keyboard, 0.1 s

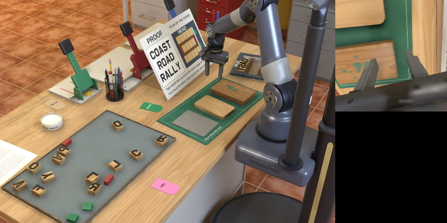R 209 1091 1863, 0 100 1, -87 0 49, 52. Base. Camera 1189, 0 57 82, 100 0 0

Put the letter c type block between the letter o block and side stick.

> a16 s23 e1
